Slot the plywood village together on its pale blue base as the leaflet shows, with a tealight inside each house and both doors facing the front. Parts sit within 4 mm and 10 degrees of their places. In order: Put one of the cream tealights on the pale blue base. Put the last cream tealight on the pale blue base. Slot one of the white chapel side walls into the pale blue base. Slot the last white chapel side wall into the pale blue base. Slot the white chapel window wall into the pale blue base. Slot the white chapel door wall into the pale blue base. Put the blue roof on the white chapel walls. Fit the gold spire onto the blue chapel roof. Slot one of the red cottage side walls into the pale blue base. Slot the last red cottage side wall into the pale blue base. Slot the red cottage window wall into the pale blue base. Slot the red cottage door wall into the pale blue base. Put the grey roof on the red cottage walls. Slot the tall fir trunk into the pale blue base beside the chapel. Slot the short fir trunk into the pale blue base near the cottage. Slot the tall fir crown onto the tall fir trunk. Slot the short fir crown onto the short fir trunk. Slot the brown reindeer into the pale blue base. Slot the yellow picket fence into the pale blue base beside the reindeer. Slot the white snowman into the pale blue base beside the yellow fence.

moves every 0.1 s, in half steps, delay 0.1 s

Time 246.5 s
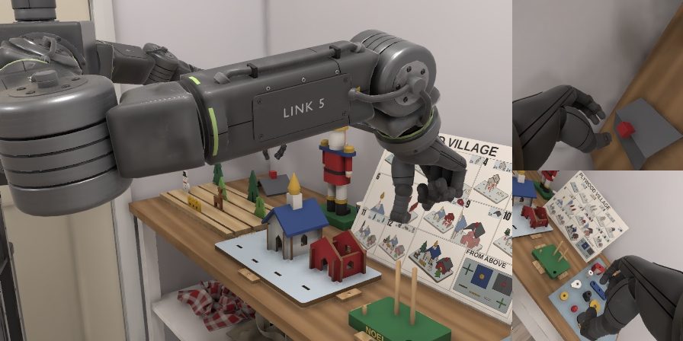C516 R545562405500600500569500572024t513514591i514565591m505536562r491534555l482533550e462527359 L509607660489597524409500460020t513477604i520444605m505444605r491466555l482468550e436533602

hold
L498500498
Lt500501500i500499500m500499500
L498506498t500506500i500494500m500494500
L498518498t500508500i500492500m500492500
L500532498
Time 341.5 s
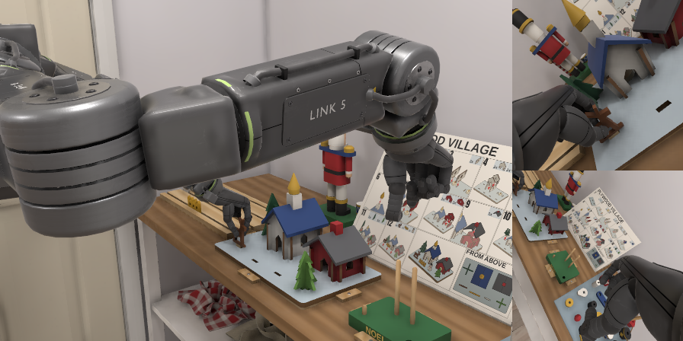C516 R543562408500600500555500583024t513514591i514565591m505536562r491534555l482533550e469526348 L487621546507600507417510446001t513467604i520454605m505453605r492464547l482465543e412549576

hold
Lt503480491i498511495m499510495
Lt503476488i497513494m499511494
L498506500i497514494m499512494
L498510500
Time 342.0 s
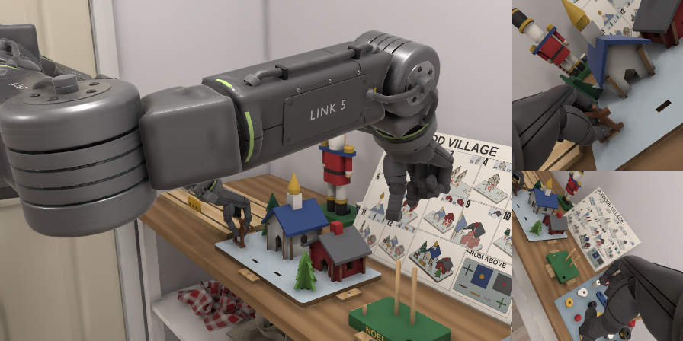C516 R543562408500600500555500583024t513514591i514565591m505536562r491534555l482533550e469526348 L487621546507600507417510446000t513467604i519454605m505454605r492464547l482465543e412549576

L496512501
L496514503
hold
hold
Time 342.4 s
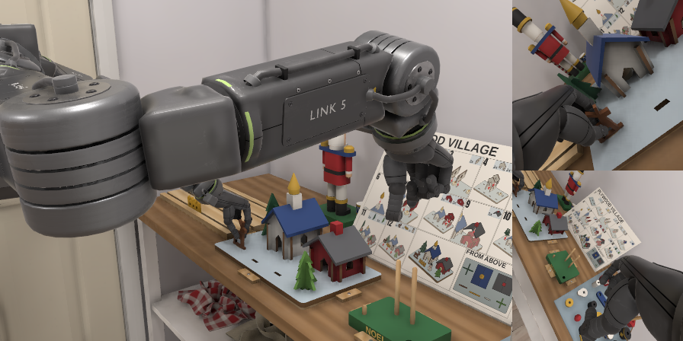C516 R543562408500600500555500583024t513514591i514565591m505536562r491534555l482533550e469526348 L487623546507600507416510446000t513467604i519454605m505454605r492464547l482465543e412550575

hold
Lt502482492i498511495m499509495
L498502502t501494498i499504499m500503499
L498500502t500501500i500499500m500499500
L498496502t500501500i500498500
L498482502t500501500i500498500m500498500
L498466502t500501500i500497500m500497500
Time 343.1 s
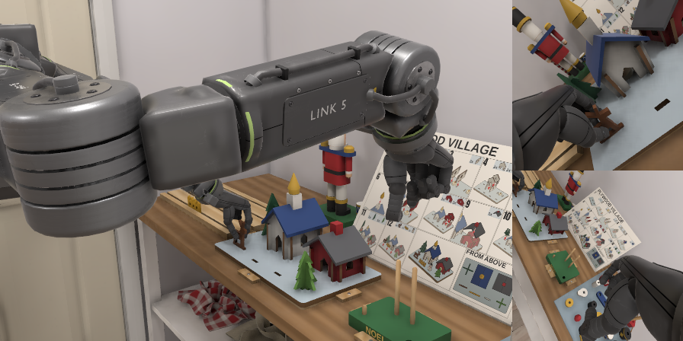C516 R543562408500600500555500583024t513514591i514565591m505536562r491534555l482533550e469526348 L487622546507600507416509446005t513470604i520452605m505452605r492464547l482465543e412549576

L496448501t500505500i500494500m500494500r500501501l500501501
L498436500t500508500i500493500m500494500r500501504l500500502e498466512
L496436501t500507500m500495500r500501503l500502504
L498440500t500504500r500502504l500501502
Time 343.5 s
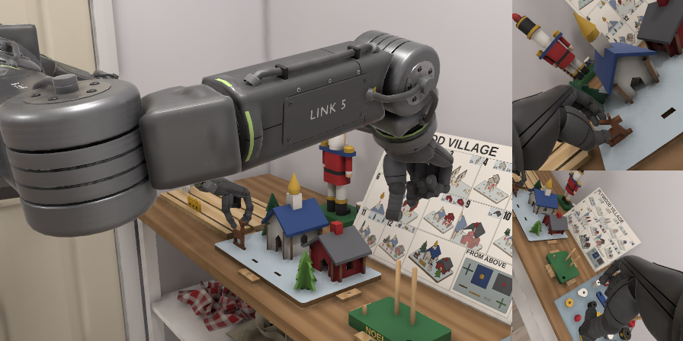C516 R543562408500600500555500583024t513514591i514565591m505536562r491534555l482533550e469526348 L487614546507600507417510446016t513475604i520446605m505446605r492465550l482465544e411546577

L498460500t500501500r500501504l501502503
L498478500r500501504l501501503
hold
hold
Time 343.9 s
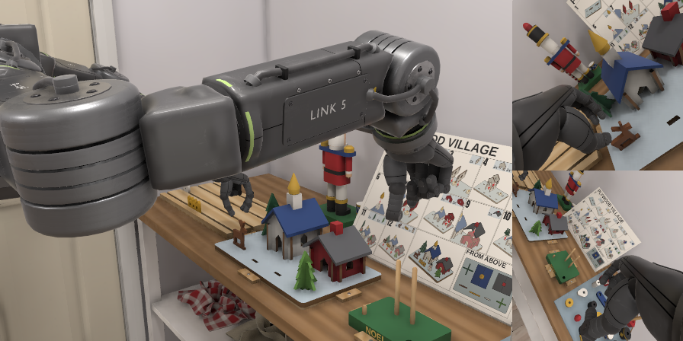C516 R543562408500600500555500583024t513514591i514565591m505536562r491534555l482533550e469526348 L487608546507600507417510446020t513477604i520445606m505445605r492467555l482468549e410542579

Lr500500501l500500501
hold
L490496516
L478490542498500500500
L463490574
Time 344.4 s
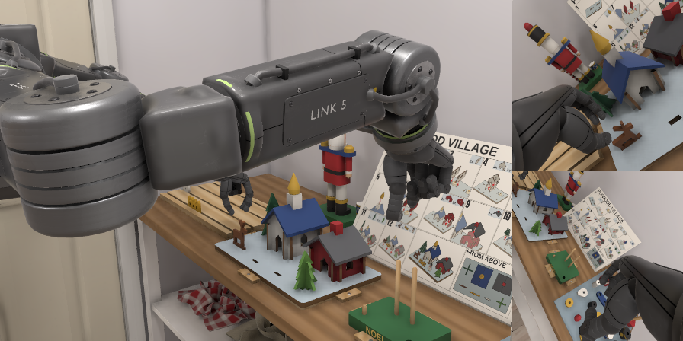C516 R543562408500600500555500583024t513514591i514565591m505536562r491534555l482533550e469526348 L487607547507600507417509446020t513477604i520445606m505445605r492467555l482468550e410542579

L449498601498500502500
L441508618498500502500e405470525
L436514625496500503500e404470519
L436516627e409466514
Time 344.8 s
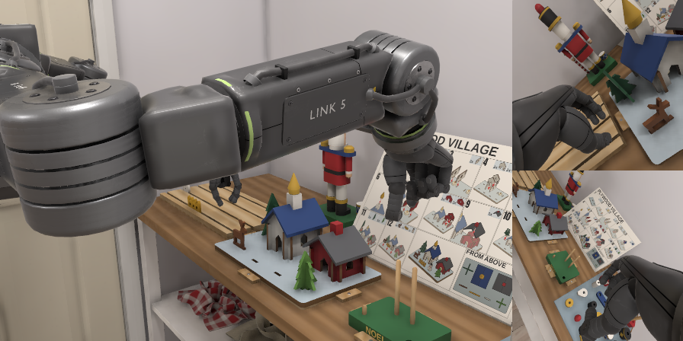C516 R543562408500600500555500583024t513514591i514565591m505536562r491534555l482533550e469526348 L477608566505600505416507446020t513477604i520445606m505445605r492467555l482468550e393537584

L436518627
L436516627498500500500
L434516627498500502500
L436516627498500502500
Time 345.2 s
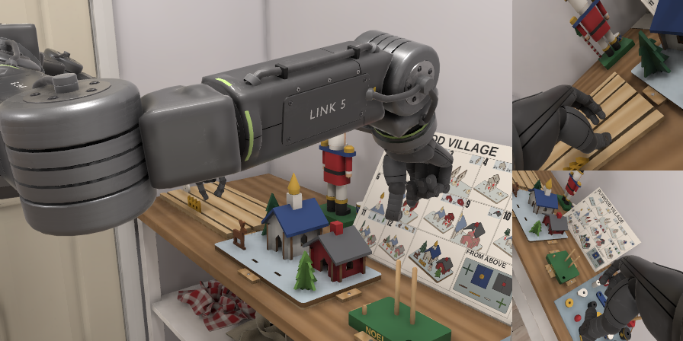C516 R543562408500600500555500583024t513514591i514565591m505536562r491534555l482533550e469526348 L468611584505600504416506446020t513477604i520445606m505445605r492467555l482468550e382533584

L436516627498500502500
L443522616498500500500
L452532596498500500500
L466532568
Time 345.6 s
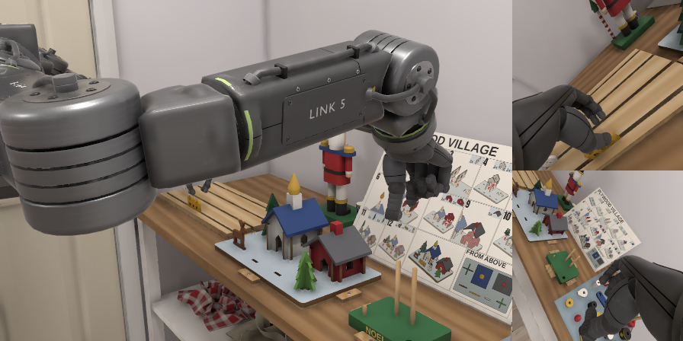C516 R543562408500600500555500583024t513514591i514565591m505536562r491534555l482533550e469526348 L457615606504600502416504446020t513477604i520445606m505445605r492467555l482468550e373531584

L479522538
hold
hold
hold
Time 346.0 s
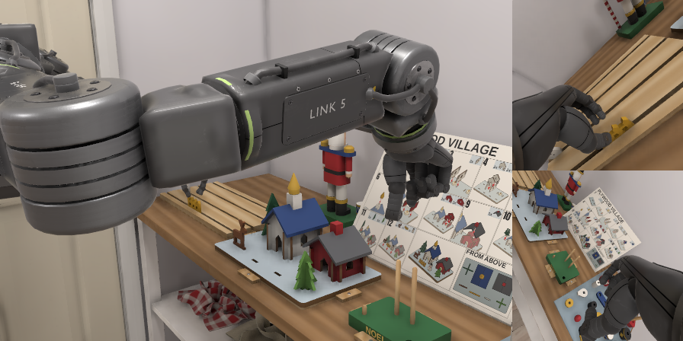C516 R543562408500600500555500583024t513514591i514565591m505536562r491534555l482533550e469526348 L455618611503600502416504446020t513477604i520445606m505445605r492467555l482468550e373532584

hold
hold
hold
L499498496
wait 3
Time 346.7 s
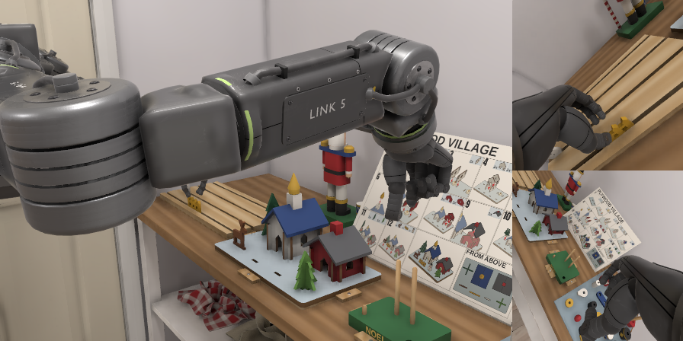C516 R543562408500600500555500583024t513514591i514565591m505536562r491534555l482533550e469526348 L455618611503600502416504446020t513477604i520445606m505445605r492467555l482468550e373532584

L498514498
L498528500500498500500
L498536500
L500534500
L500524498
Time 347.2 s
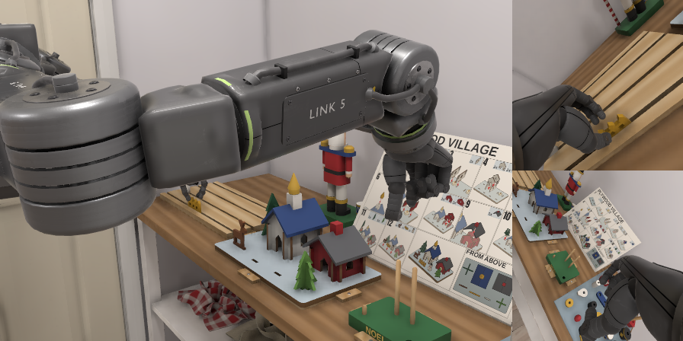C516 R543562408500600500555500583024t513514591i514565591m505536562r491534555l482533550e469526348 L455622611503600502416504445020t513477604i520445606m505445605r492467555l482468550e376534584

hold
L498504498
hold
hold
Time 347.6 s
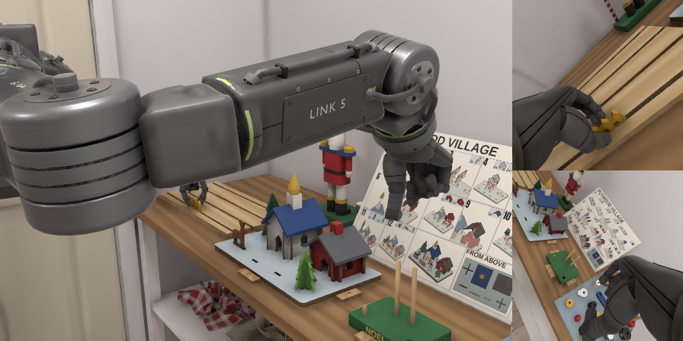C516 R543562408500600500555500583024t513514591i514565591m505536562r491534555l482533550e469526348 L455624611503600502416504445020t513477604i520445606m505445605r492467555l482468550e377535584

hold
Lt500495500i500506500m500504500
hold
Li500506500m500504500
Lt500496500i500506499m500504500
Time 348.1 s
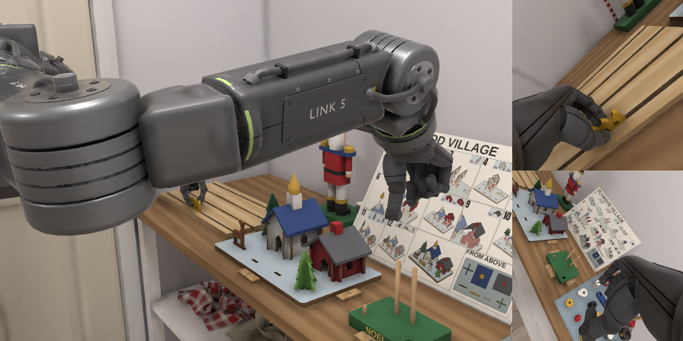C516 R543562408500600500555500583024t513514591i514565591m505536562r491534555l482533550e469526348 L455625611503600502416504445011t513473604i520450606m505448605r492467555l482468550e377535584

Lt500496500i500506499m500504500
Lt500496500i500505500m500504500
Lt500496500i500504500m500505500
Lt500501500i500499500m500504500
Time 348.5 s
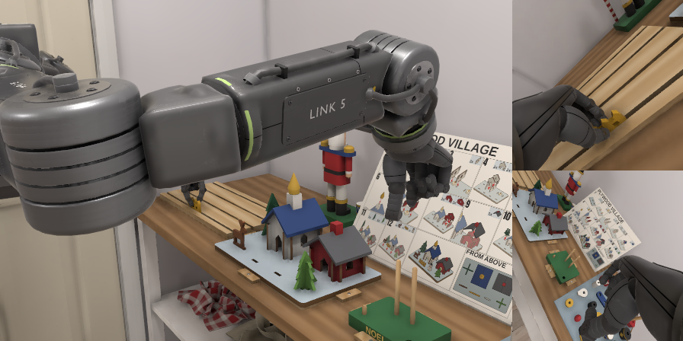C516 R543562408500600500555500583024t513514591i514565591m505536562r491534555l482533550e469526348 L455624611503600502416504445004t513470605i520454606m505453605r492467555l482468550e377535584

Lm500505500
Lt500495498i499504499m500501499
Lt501487496i499507498m500502498r500499498l500499499
Lt502482494i498509497m499504497r500500497l501500498
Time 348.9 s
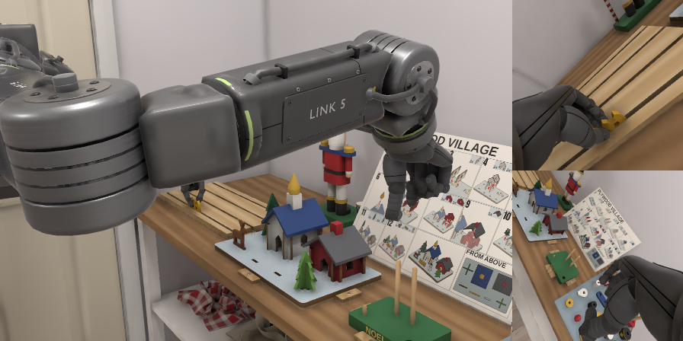C516 R543562408500600500555500583024t513514591i514565591m505536562r491534555l482533550e469526348 L455624611503600502416504445002t513470604i520455606m506454605r492466555l482467549e377535584

L498494500t502483494m499506497
L498486498i498509497r500500498l501500498
L498478498r500500498l500500498
L500470498r500500498
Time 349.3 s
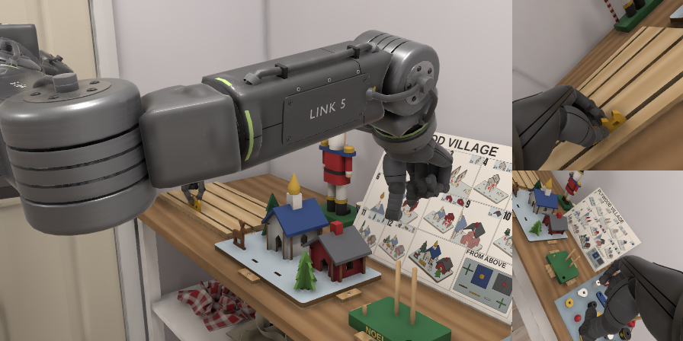C516 R543562408500600500555500583024t513514591i514565591m505536562r491534555l482533550e469526348 L455623611503600502416504445001t513469604i521455606m505454605r492466552l483467547e376534584

L498466500i497509496r500500498l500500498
L498462500
L498466498r500500498l500499498
hold
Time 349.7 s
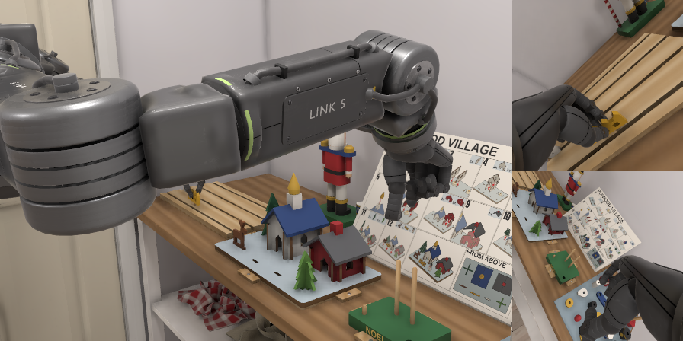C516 R543562408500600500555500583024t513514591i514565591m505536562r491534555l482533550e469526348 L455618611503600502416504445001t512469604i520456606m505454605r492466550l482467545e374532584

hold
Lt502485495r499499498l500499499
hold
hold
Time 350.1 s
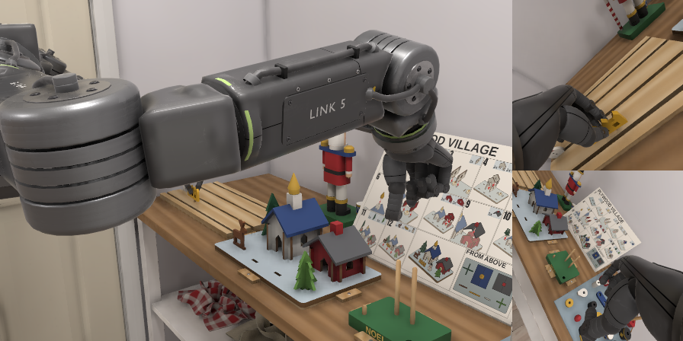C516 R543562408500600500555500583024t513514591i514565591m505536562r491534555l482533550e469526348 L455616611503600502416504445001t512469604i520456606m505454605r492466548l482466544e373531584

L500464498
L503432491
L514410470
L524412444r500499499l500499499
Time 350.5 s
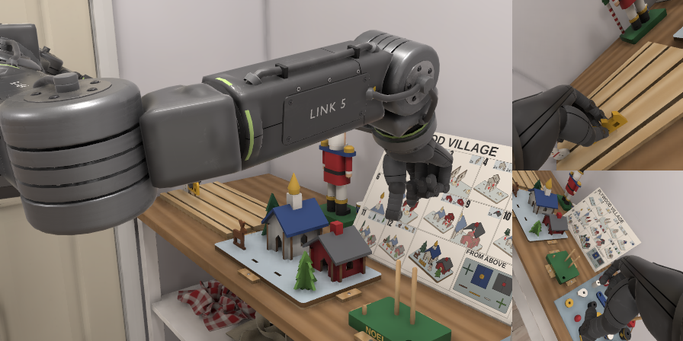C516 R543562408500600500555500583024t513514591i514565591m505536562r491534555l482533550e469526348 L455610610503600502417504445001t512469605i520456606m505454605r491466548l482466543e371530584

L538436417500500498500
L547464398500498498500
L552484387e548504509
L553494383500498498500
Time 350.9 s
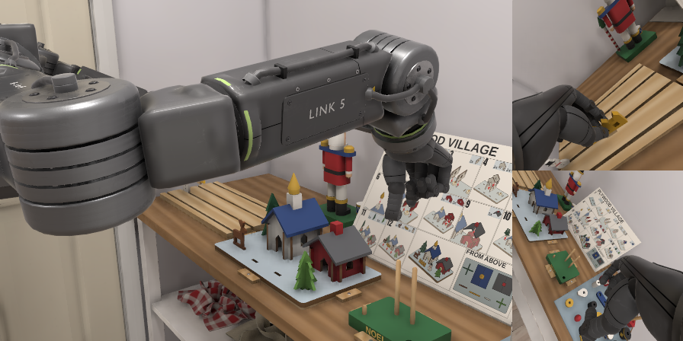C516 R543562408500600500555500583024t513514591i514565591m505536562r491534555l482533550e469526348 L462600597504600502417504445001t512469605i520456606m505454605r491465547l482465542e370528583

L553496383500498498500
L553498383500498498500
L555498380500498498500
L555500380500498498500
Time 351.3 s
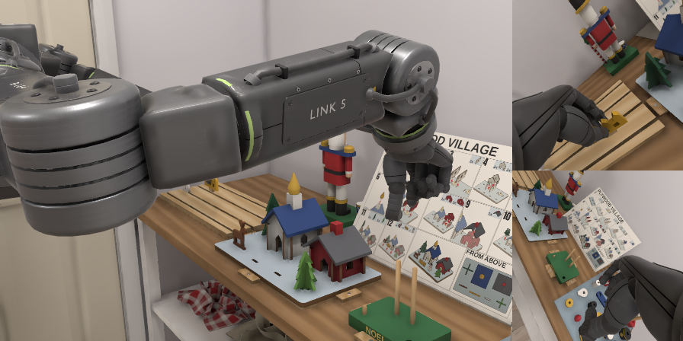C516 R543562408500600500555500583024t513514591i514565591m505536562r491534555l482533550e469526348 L472599575505600502418505443001t512469605i520456606m505454605r491465547l482465542e384531585

L555500380500498498500e602522491
L553498383500498498500e605522484
L553498383500498498500e612522475
L553498383e612524467
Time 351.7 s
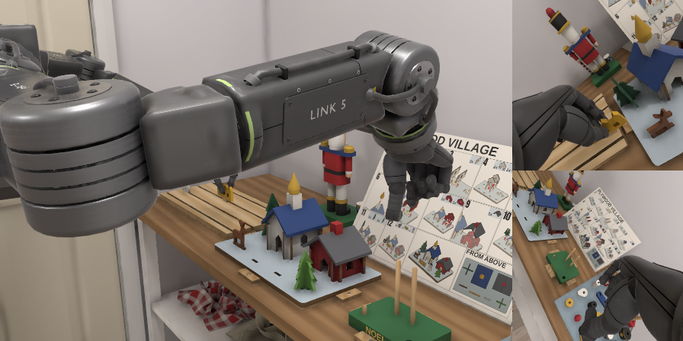C516 R543562408500600500555500583024t513514591i514565591m505536562r491534555l482533550e469526348 L481600558505600502419506442001t512469605i520456606m505454605r491465547l482465542e396534584

L553500383500498498500e615522458
L551502383500498498500e620508449
L547516394500498498500e617496444
L540530407e608488441
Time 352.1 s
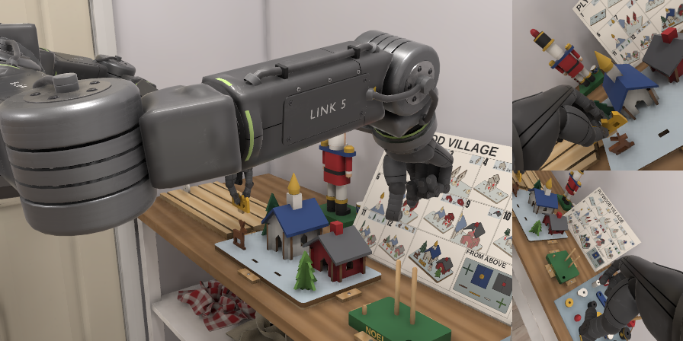C516 R543562408500600500555500583024t513514591i514565591m505536562r491534555l482533550e469526348 L490600538506600502419506441001t512469605i520456606m505454605r491465547l482465542e415537578

L530548433e587490446
L518558457e569492451
L509564478t504485494i498509496m500507496r500499500e543506465
L501564492e526518474
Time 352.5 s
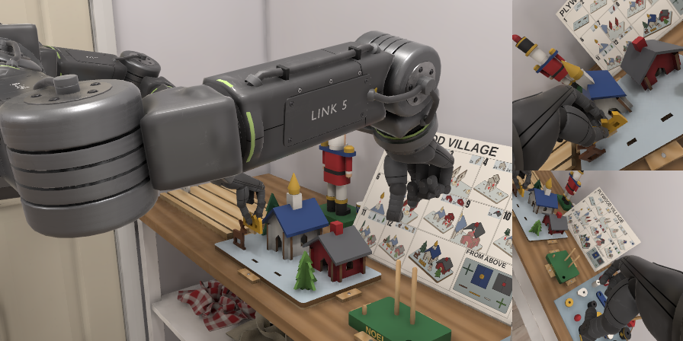C516 R543562408500600500555500583024t513514591i514565591m505536562r491534555l482533550e469526348 L496608527507600503420507441001t512469605i520456606m505454605r491465547l482465542e431535569

L500562498
L498558500
L498540500
L496522501
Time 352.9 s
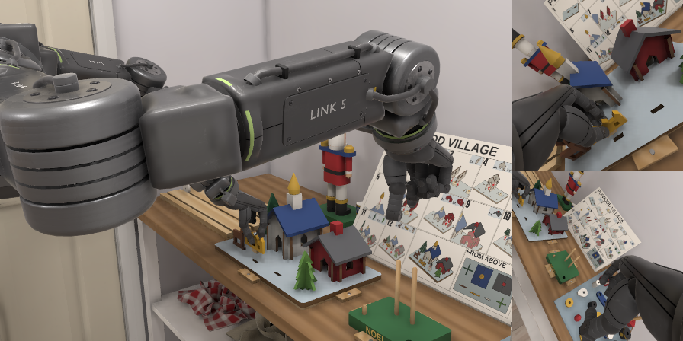C516 R543562408500600500555500583024t513514591i514565591m505536562r491534555l482533550e469526348 L496619526506600503420507441001t513469604i520456605m506455605r492464547l482465542e434540565

hold
hold
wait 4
L497498505
Lt502485495i498510496m499506497
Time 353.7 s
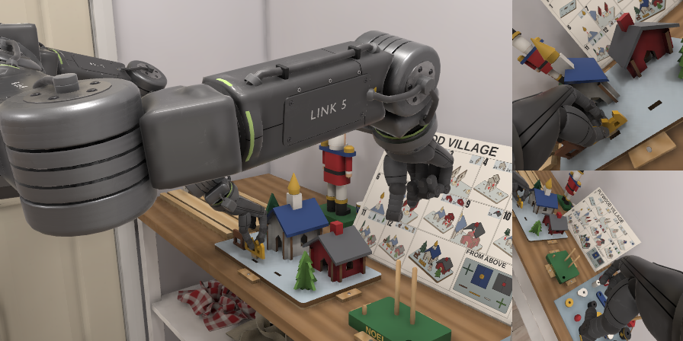C516 R543562408500600500555500583024t513514591i514565591m505536562r491534555l482533550e469526348 L496620526507600503420507441001t513469604i520456605m506455605r492464547l482465542e434541565

hold
hold
hold
L500502500498498502500
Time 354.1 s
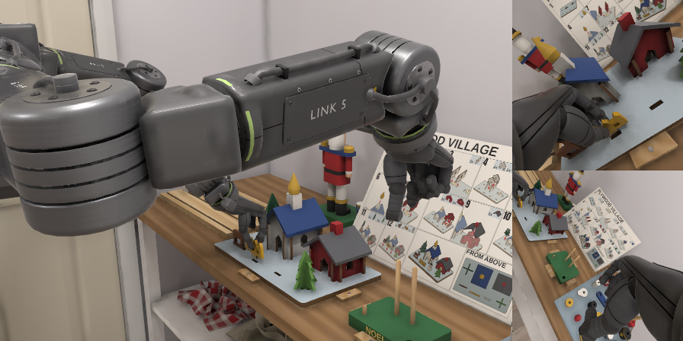C516 R543562408500600500555500583024t513514591i514565591m505536562r491534555l482533550e469526348 L496620527507600503420507441001t513469605i521457605m506455605r492464547l482465542e434541565

L500506500495498505500
L500510500
L498512500
L498512500
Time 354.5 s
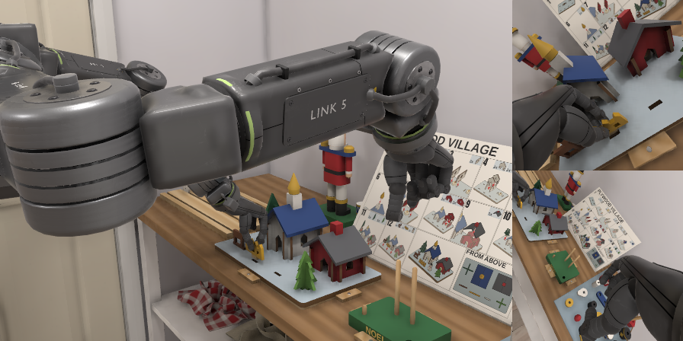C516 R543562408500600500555500583024t513514591i514565591m505536562r491534555l482533550e469526348 L496621527505600501420504440001t512469605i521457605m506455605r492464547l482465542e434541565

L498512500
hold
hold
hold
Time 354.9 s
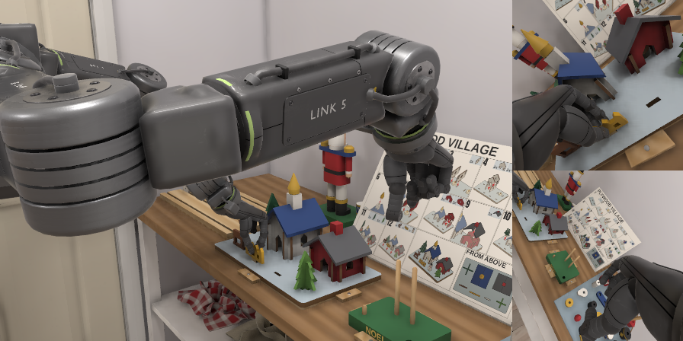C516 R543562408500600500555500583024t513514591i514565591m505536562r491534555l482533550e469526348 L496623527504600500420504440001t512469605i521457605m506455605r492464547l482465542e434542564

hold
Lt504477490i496512495m499509496l500500501
Lt505473487i495514493m499510494
L496504503m499511494
L496508503i494515493
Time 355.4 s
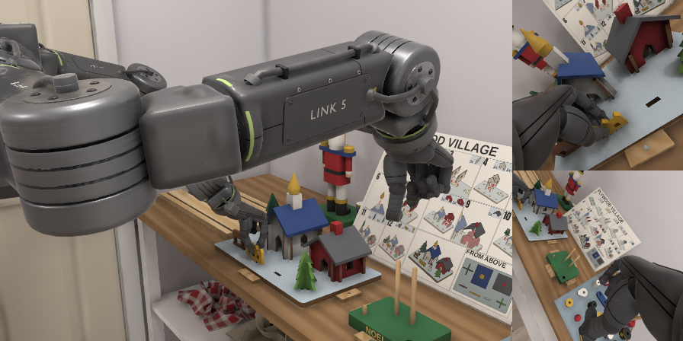C516 R543562408500600500555500583024t513514591i514565591m505536562r491534555l482533550e469526348 L496623527504600500420504440000t513469604i522457605m507455604r492464547l481465543e434543564

L498512502
L498514500500500502500
hold
hold
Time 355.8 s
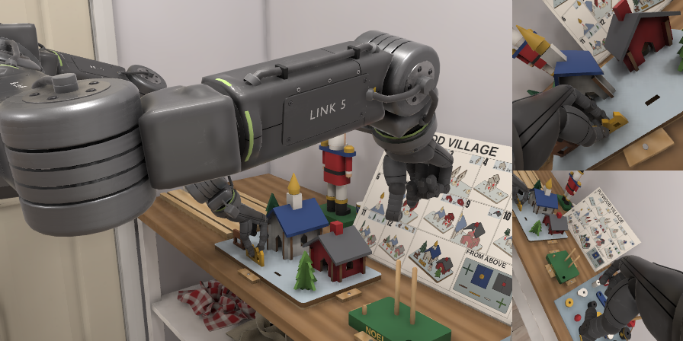C516 R543562408500600500555500583024t513514591i514565591m505536562r491534555l482533550e469526348 L496625527504600500420503440000t513469605i522457605m508455604r492464547l481464543e434543564

hold
Lt504479492i495511495m497509496
L498502502t501493498i498504499m499503499
L498500502t500501500i501500500m500499500
L496498503t500501500i501499500e504494499
L496484503t500501500i501497500m501498500e504486501
L498468500t500502500m501498500
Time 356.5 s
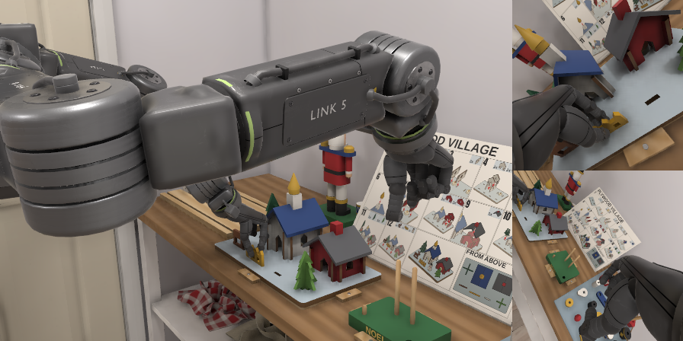C516 R543562408500600500555500583024t513514591i514565591m505536562r491534555l482533550e469526348 L496625527504600500420503440003t513471605i522456606m507454605r492464547l481464543e434543564

L498452500t500505499i500493499m501494499r500501501l500501501
L498448500t500508499i499490499m499492500
L496462501t500505500r500502505l500501503
L498478502t500502500i498495500m498496501r500501504l501502505
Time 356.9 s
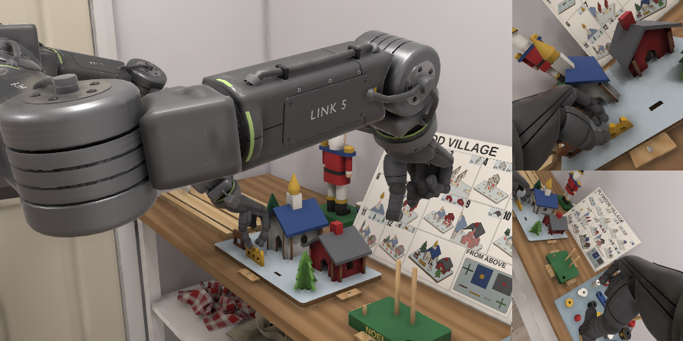C516 R543562408500600500555500583024t513514591i514565591m505536562r491534555l482533550e469526348 L496619527504600500420503440013t513475604i522450605m508448604r492465548l481465544e434539565

hold
Lm498499500r500500504l500500502
Ll500500501
Lm499500500r500501502l500500501
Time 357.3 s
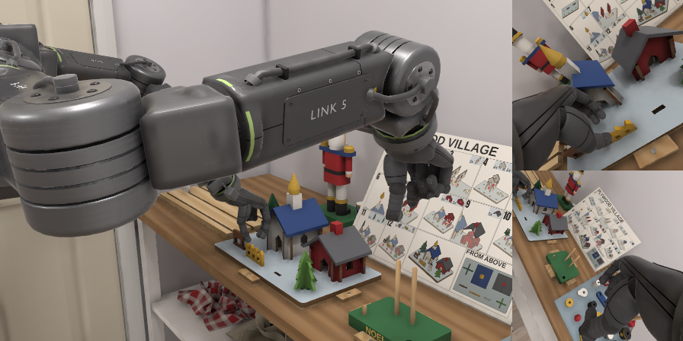C516 R543562408500600500555500583024t513514591i514565591m505536562r491534555l482533550e469526348 L496616527503600500420503440020t513477604i520445605m506444605r492466553l482467548e434538566

L483492507r500500502
L458482516r500500501l501500501
L426476530e450480542
L399478542e428476556
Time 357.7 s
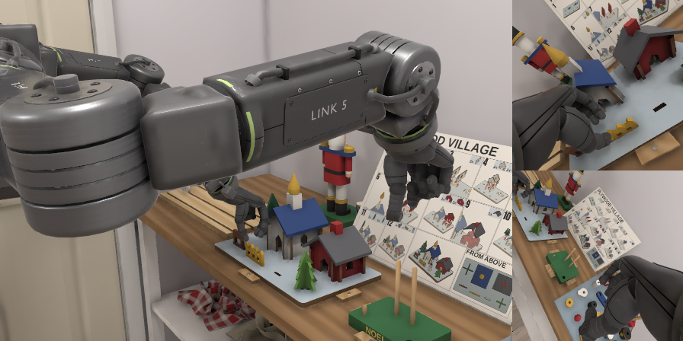C516 R543562408500600500555500583024t513514591i514565591m505536562r491534555l482533550e469526348 L492614528504600501420503440020t513477604i520445605m505444605r492466555l482467549e430536570

L382484548500502500500e412478558
L372488550
L373488556
L376488563
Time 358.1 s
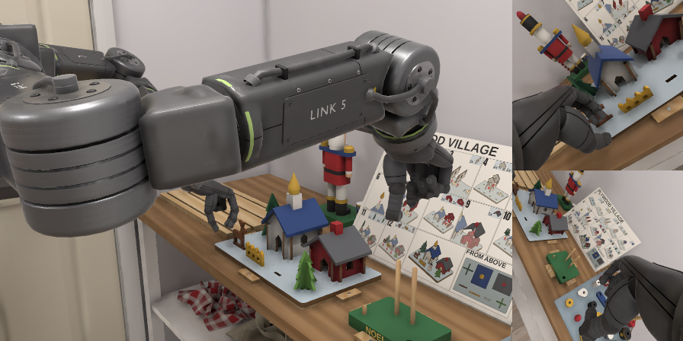C516 R543562408500600500555500583024t513514591i514565591m505536562r491534555l482533550e469526348 L474612536504600501419504441020t513477604i520445605m505445605r492466555l482467550e413533579

L386490576500502500500
L401490592e326488528
L421492607e328488512
L444492622
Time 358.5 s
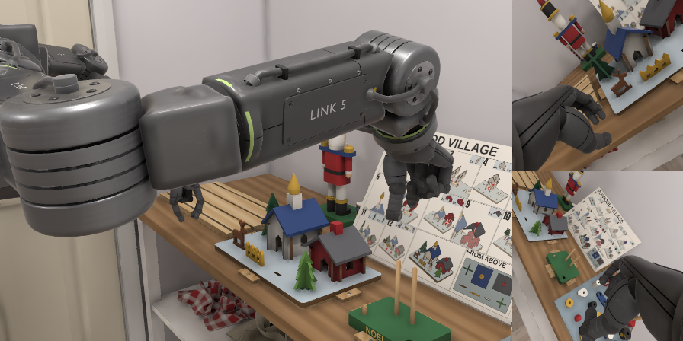C516 R543562408500600500555500583024t513514591i514565591m505536562r491534555l482533550e469526348 L456610549504600500419504442020t513477604i520445605m505445605r492466555l482467550e385531585

L463492631502502500500
L478492635
L484492636502502500500
L489492637
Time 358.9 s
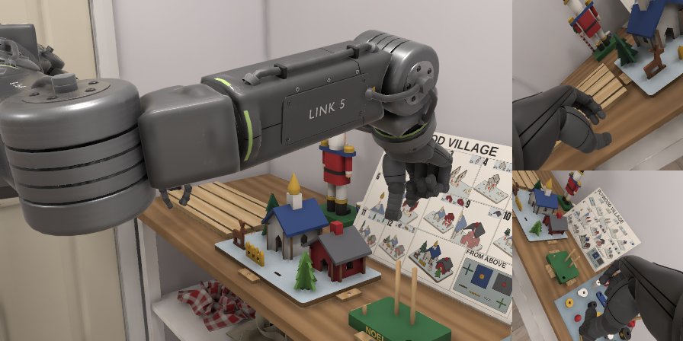C516 R543562408500600500555500583024t513514591i514565591m505536562r491534555l482533550e469526348 L450609567504600501418504443020t513477604i520445605m505445605r492466555l482467550e370529583

L490494637
L490492637502502500500
L490492637
L492492637
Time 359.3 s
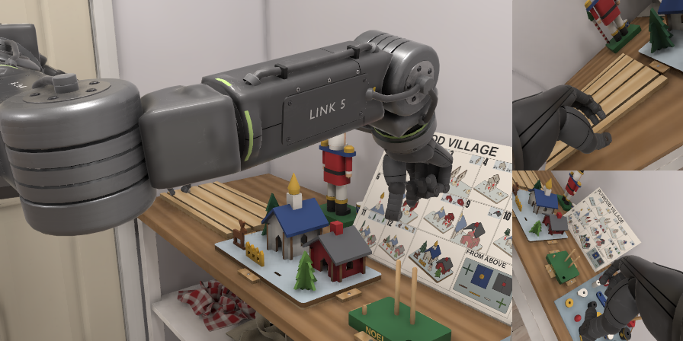C516 R543562408500600500555500583024t513514591i514565591m505536562r491534555l482533550e469526348 L448608590504600501418503443020t513477604i520445605m505445605r492466555l482467550e362527582

L492492637
L492492637502502498500
L490492637
L490492637
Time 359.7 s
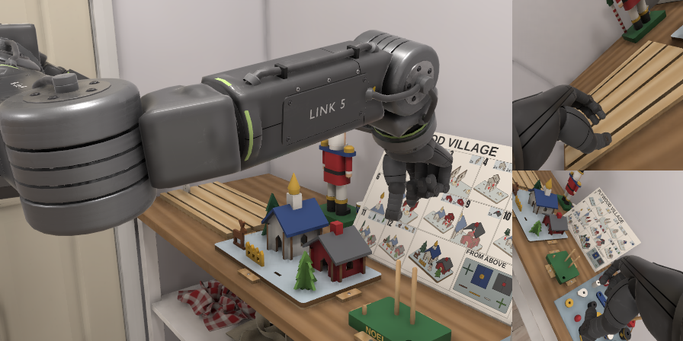C516 R543562408500600500555500583024t513514591i514565591m505536562r491534555l482533550e469526348 L447607613504600501417503444020t513477604i520445605m505445605r492466555l482467550e363527582

L490492637
L493492639
L495500626504502499500
L496516604
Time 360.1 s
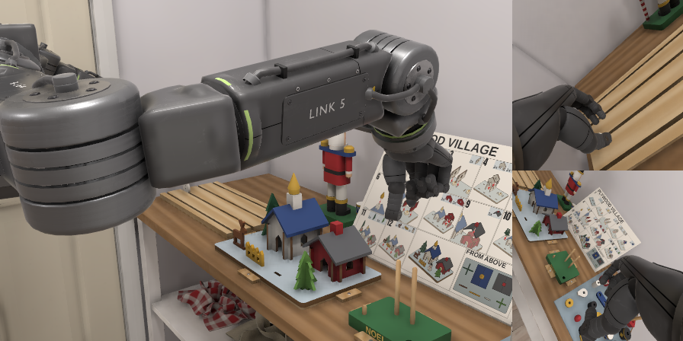C516 R543562408500600500555500583024t513514591i514565591m505536562r491534555l482533550e469526348 L445606636504600501417504444020t513477604i520445605m505445605r492466555l482467550e371528584

L496524569e573540503
L497520535e549524501
Le524512500
hold
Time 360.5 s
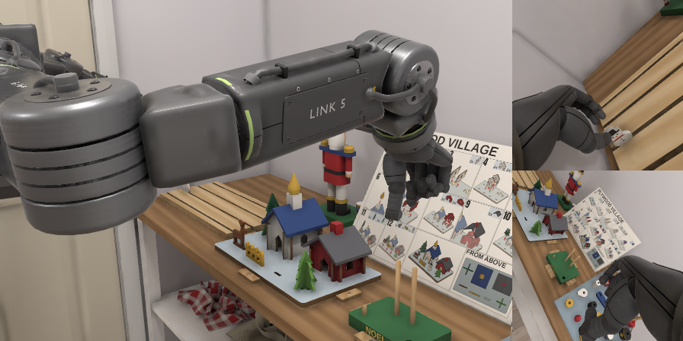C516 R543562408500600500555500583024t513514591i514565591m505536562r491534555l482533550e469526348 L444609650504600502416504445020t513477604i520445605m505445605r492466555l482467550e383534584

hold
L500500498
hold
hold
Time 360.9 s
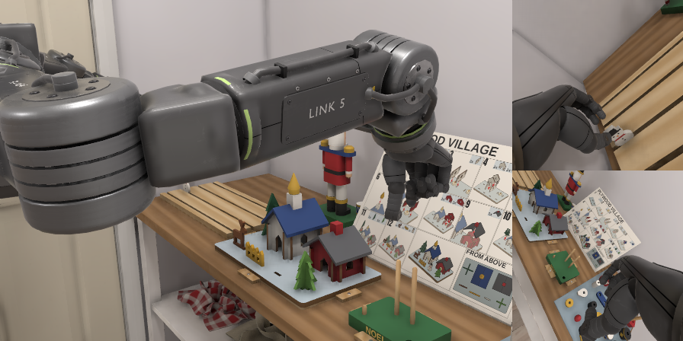C516 R543562408500600500555500583024t513514591i514565591m505536562r491534555l482533550e469526348 L444610651504600502416505445020t513477604i520445605m505445605r492466555l482467550e384534584

L500518498
L499538496500500502500
L499550496
L500550498
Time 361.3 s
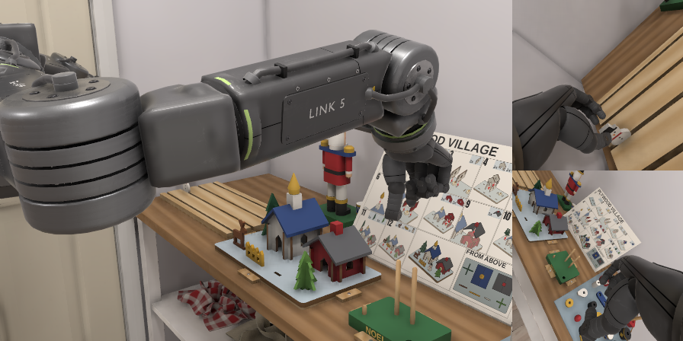C516 R543562408500600500555500583024t513514591i514565591m505536562r491534555l482533550e469526348 L445613651504600502416504445020t513477604i520445605m505445605r492466555l482467550e385536584

L500536498
L498520498500500500500
hold
L498500498
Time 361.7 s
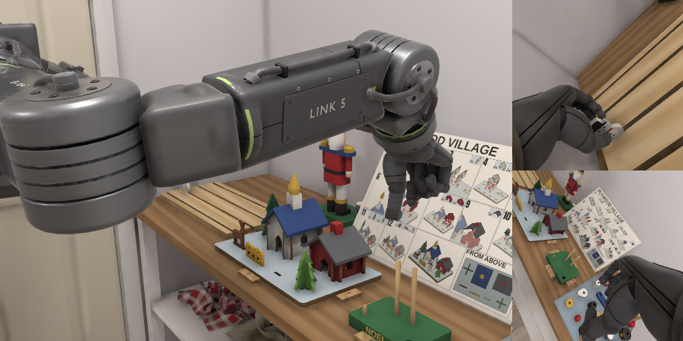C516 R543562408500600500555500583024t513514591i514565591m505536562r491534555l482533550e469526348 L445619651503600502416504445020t513477604i520445605m505445605r492466555l482467550e389541583

hold
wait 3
L499498496
hold
hold
